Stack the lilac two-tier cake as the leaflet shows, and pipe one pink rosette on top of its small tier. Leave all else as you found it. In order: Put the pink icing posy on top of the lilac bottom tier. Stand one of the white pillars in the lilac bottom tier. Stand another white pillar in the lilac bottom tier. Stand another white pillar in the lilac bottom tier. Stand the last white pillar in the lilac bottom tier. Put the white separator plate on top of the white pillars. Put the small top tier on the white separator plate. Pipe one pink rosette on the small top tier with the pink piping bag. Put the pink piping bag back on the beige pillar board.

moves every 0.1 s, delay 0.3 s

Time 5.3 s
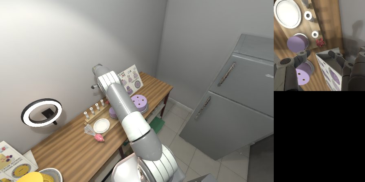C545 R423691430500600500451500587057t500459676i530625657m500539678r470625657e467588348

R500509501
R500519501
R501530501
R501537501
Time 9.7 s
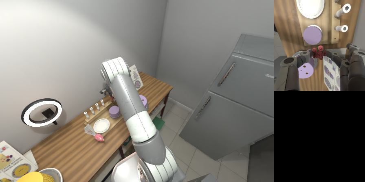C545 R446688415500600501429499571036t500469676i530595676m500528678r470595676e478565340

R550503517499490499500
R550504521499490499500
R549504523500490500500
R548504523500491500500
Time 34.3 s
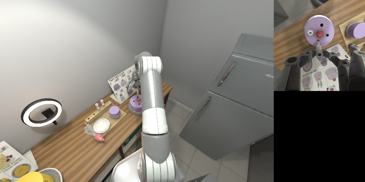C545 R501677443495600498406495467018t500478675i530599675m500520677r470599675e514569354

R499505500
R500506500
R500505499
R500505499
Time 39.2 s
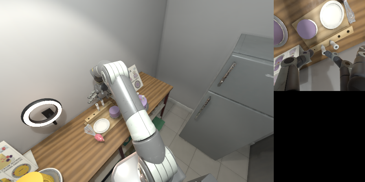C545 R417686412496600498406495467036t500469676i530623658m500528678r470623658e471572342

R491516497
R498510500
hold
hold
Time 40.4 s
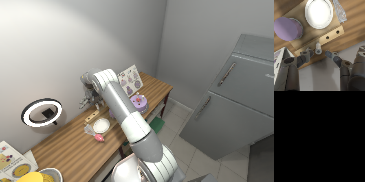C545 R404697406496600498406495467036t500469676i530623658m500528678r470623658e464581342

R500500500
Rt500504500m500497500
Rt500512500m500489500
hold
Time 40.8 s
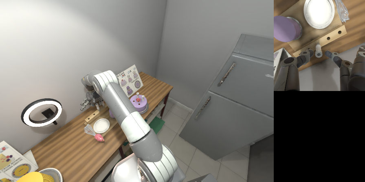C545 R404700406495600498406495467036t500469676i530623658m500528678r470623658e463582343

Rt500502500i500501499m500498500r500501499
Rt500504498i500499501m500493497r500499501
Rt500508496i500495504m500486494r500495504
Rt500511496i500492507m500484494r500492507
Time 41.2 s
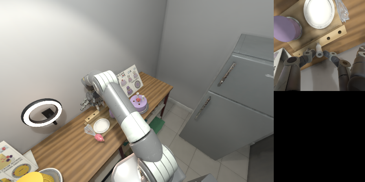C545 R404701407495600498406495467021t500477676i530623658m500522678r470623658e463582343

Ri500492507m500484495r500492507
Ri500492506m500485495r500492506
Ri500493505r500493505
Ri500495503r500495503
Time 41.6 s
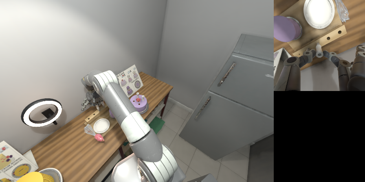C545 R404701406495600498406495467018t500478675i530616664m500520677r470616664e463582343

R500498500
R500489500
R501478500
R501467500
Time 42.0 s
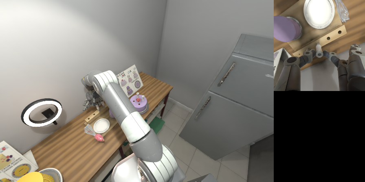C545 R404700406495600498406495467018t500478675i530604673m500520677r470604673e463582343

R500461500
R500456500
R500453499
R500450500
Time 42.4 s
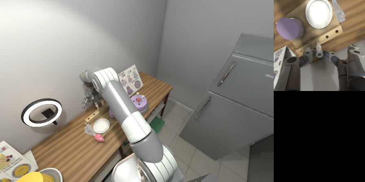C545 R404687407495600499406495467018t500478675i530602674m500520677r470602674e466575340

R502450500
R511454502
R522461503
R536476505
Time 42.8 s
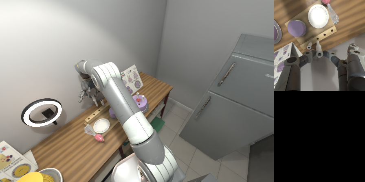C545 R404665406495600499406495467018t500478675i530602674m500520677r470602674e469566336

R547492506
R551500507
R551502507
R551503506
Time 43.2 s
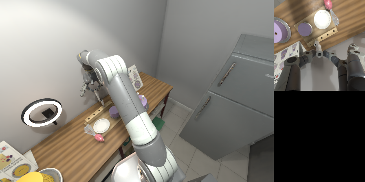C545 R419654409495600499406495467018t500478675i530602674m500520677r470602674e478556333

R550503506
R550502507
R551502507
R551503507
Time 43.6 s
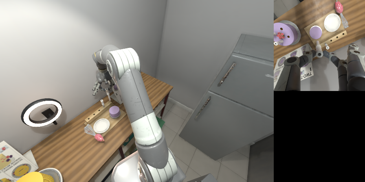C545 R442655411495600499406495467018t500478675i530602674m500520677r470602674e490550332

R550503507e517494498
R550505507e516496499
R549507506
R549510506
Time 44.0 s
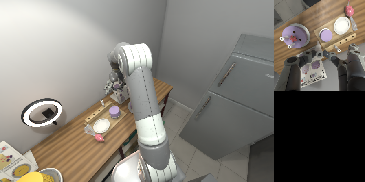C545 R462656414495600499406495467018t500478675i530602674m500520677r470602674e497547331

R549513507
R548516506
R545519506
R537526505
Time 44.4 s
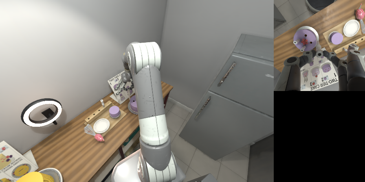C545 R487661417495600498406495467018t500478675i530602674m500520677r470602674e507546333

R526531503
R513528502
R504520500
R500510499
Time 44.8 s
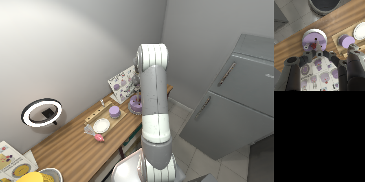C545 R503672419495600498406495467018t500478675i530602674m500520677r470602674e513550338

hold
hold
hold
R500500500
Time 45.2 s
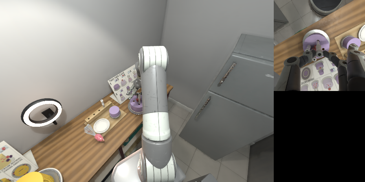C545 R504678420495600498406495467018t500478675i530602674m500520677r470602674e514552340

R499502500
R499504500
R499505500
R500505500
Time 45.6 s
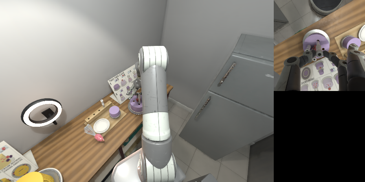C545 R504678420495600498406495467018t500478675i530602674m500520677r470602674e513552340

R500505500
R500505500
hold
R500501500
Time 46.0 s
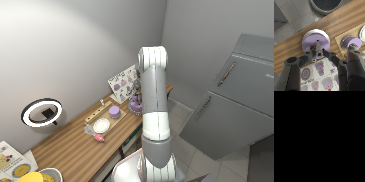C545 R504680420495600498406495467018t500478675i530602674m500520677r470602674e513553341

hold
hold
R500510500
R500521500
R501529500
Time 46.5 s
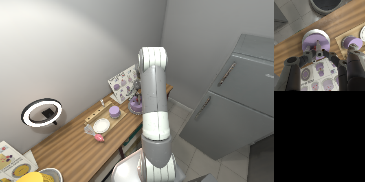C545 R504681420495600498406495467018t500478675i530602674m500520677r470602674e513553342

R501532500
R500528499
R500522500
R500516500
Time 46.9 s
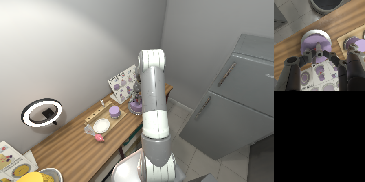C545 R504693420496600498406495467018t500478675i530602674m500520677r470602674e513559347

R500511500
R500506499
hold
hold
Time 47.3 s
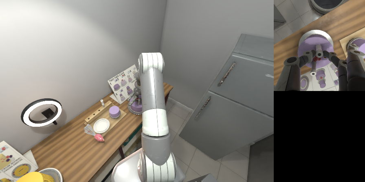C545 R504701420495600498406495467018t500478675i530602674m500519677r470602674e513563350

R500500500t500505499i500503498m500492498r500503498
R500499500t500501500i500501500m500499500r500501500
Rt500499500m500501500
Rt500497500m500503500
Rt500496499m500504499
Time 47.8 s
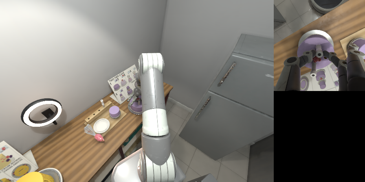C545 R504701420495600498406495467020t500477676i530601674m500520678r470601674e514563350

R500498500t500494500i500506496m500506500r500506496
R500489500i500513491m500506500r500513491e497494495
R500478500i500516489m500504501r500516489e497488491
R497467499t500497501i500514489r500514489e498483486
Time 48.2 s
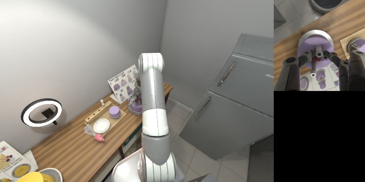C545 R504701420495600498406495467028t500473675i530604673m500524677r470604673e514563350

R491461500t500498500i500509493r500509493e496482483
R474472499m500501500e488489488
R457488499i500505496r500505496e480498496
R449499500i500503497r500503497e476504500
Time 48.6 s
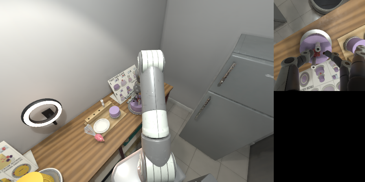C545 R503687420495600499406495467036t500469676i530619662m500528678r470619662e512556344

R448502500i500502498r500502498e475506501
R449502499i500503498r500503498
R449500499i500504496r500504496
R449501499i500502498r500502498
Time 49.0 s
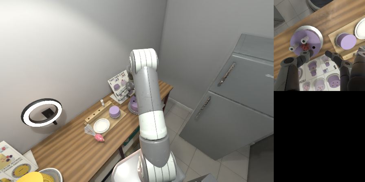C545 R482685419496600498406495467037t500469676i530622660m500529678r470622660e502556343

R449502499
R449501499
R449501499
R449501499
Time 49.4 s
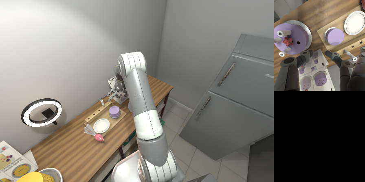C545 R459685419496600498406495467037t500469676i530625657m500529678r470625657e491561344

R449501499
R449501499
R450502499
R455506499
